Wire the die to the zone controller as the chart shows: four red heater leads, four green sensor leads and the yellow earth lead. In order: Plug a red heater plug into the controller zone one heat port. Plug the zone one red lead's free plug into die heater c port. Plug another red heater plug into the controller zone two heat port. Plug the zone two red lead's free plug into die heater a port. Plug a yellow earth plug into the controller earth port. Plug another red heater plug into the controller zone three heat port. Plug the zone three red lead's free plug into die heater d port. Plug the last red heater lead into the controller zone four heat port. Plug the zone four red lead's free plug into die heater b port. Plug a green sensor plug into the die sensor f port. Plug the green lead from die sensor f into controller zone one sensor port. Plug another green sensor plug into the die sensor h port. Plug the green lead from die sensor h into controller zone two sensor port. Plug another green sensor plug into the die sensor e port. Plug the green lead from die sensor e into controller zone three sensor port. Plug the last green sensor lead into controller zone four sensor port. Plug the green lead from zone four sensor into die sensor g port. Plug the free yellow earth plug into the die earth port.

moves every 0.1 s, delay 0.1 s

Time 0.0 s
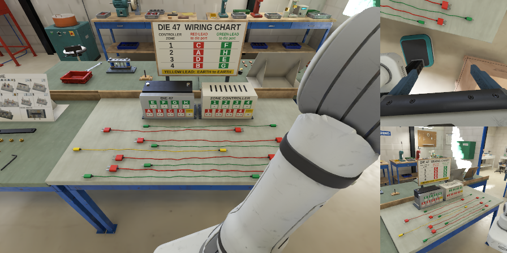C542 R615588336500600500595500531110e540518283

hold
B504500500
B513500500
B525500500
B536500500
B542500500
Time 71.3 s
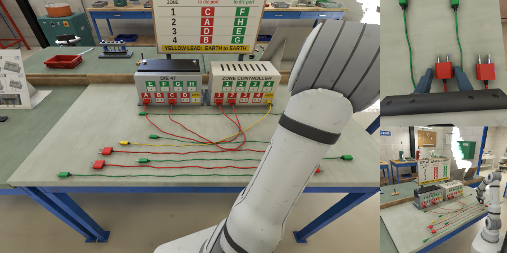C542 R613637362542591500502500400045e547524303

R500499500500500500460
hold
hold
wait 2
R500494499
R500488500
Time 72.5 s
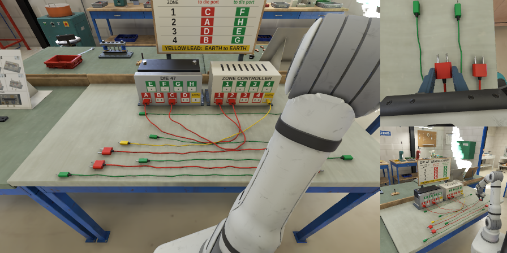C542 R611625364542591503508500400033e543522298

R482492525500481500500
R481496527500480500500
R481497528500480501500
R481497527500479501500
R481497527501479500500
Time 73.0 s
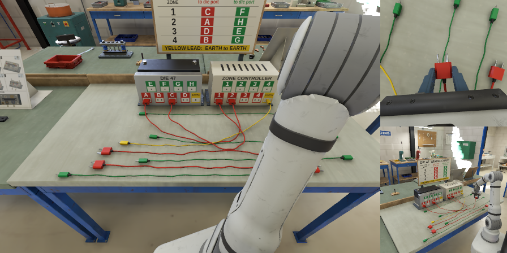C542 R602622377538591516540499409033e540521298

R480497527501480500500
R480497527500480500500
R480497526500480500500
R480497526500479500500
R480497527500479501500
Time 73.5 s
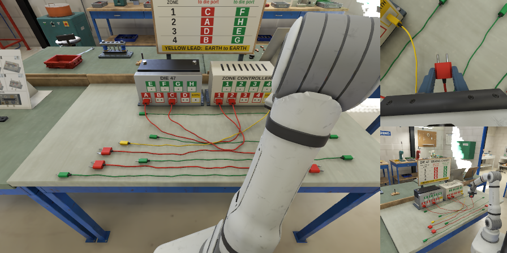C542 R593620389532591528567499426033e539521300

R480497527500479501500
R480497526501480500500
R479497525501480500500
R479497526500480500500
R480497526500479501500
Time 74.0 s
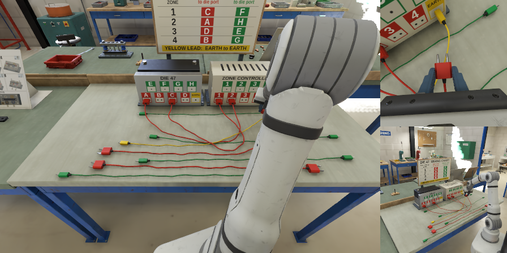C542 R582619404518591538591500458033e539523305

R480497526500479501500
R480497525501480500500
R480499524500482500500
R483502523500484500500
R488509521500488500500
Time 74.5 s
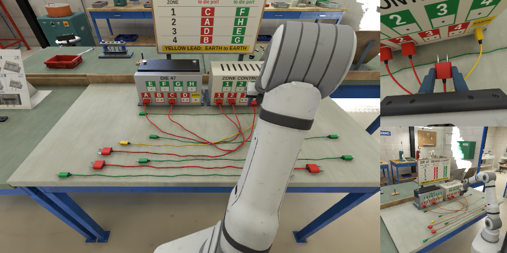C542 R572618417504591542600500491033e540526312

R493515519501493500500
R497518515501497500500
R499518513
R500514509
R500510506
